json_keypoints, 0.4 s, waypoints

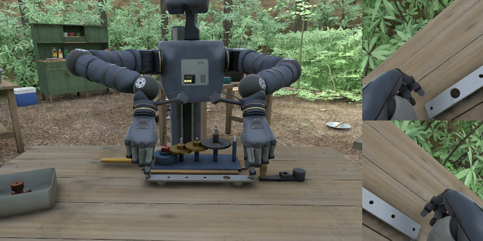R 648 -244 45, 0 0 -100, 98 -21 0, 28, tips 15 17 124, 15 76 125, 6 44 74, -10 41 66, -22 39 59. L 703 11 45, 0 0 -100, -98 22 0, 27, tips 15 -17 124, 15 -76 125, 6 -43 74, -10 -40 66, -22 -39 59. Base. Camera 1305 -274 360, -95 17 -27, 18 98 -1
{"right": {"points": [648.4, -244.3, 165.0, 625.0, -239.0, 45.0, 671.6, -249.2, 44.9], "thumb": [14.9, 17.4, 124.3], "index": [15.1, 76.2, 125.3], "middle": [5.9, 44.0, 74.3], "ring": [-10.1, 40.5, 65.9], "little": [-21.7, 38.9, 59.2]}, "left": {"points": [702.7, 11.4, 165.2, 679.4, 16.3, 45.2, 725.7, 6.1, 45.2], "thumb": [14.7, -17.3, 124.0], "index": [15.1, -76.4, 125.4], "middle": [5.8, -43.2, 74.3], "ring": [-9.9, -40.4, 65.7], "little": [-21.7, -39.4, 59.3]}, "base": [0.0, 0.0, 0.000]}

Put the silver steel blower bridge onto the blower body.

{"right": {"points": [647.0, -244.3, 150.4, 623.4, -239.2, 30.4, 670.1, -249.0, 30.3], "thumb": [14.8, 17.6, 124.3], "index": [15.0, 76.1, 125.3], "middle": [5.9, 44.2, 74.5], "little": [-21.4, 38.8, 59.2]}, "left": {"points": [703.7, 10.3, 151.4, 679.4, 15.8, 31.6, 726.0, 5.6, 31.2], "thumb": [14.9, -17.1, 124.0], "index": [15.0, -76.4, 125.3], "middle": [5.8, -43.2, 74.2], "ring": [-10.0, -40.4, 64.9], "little": [-20.9, -38.9, 59.4]}, "base": [-0.1, 0.0, 0.000]}
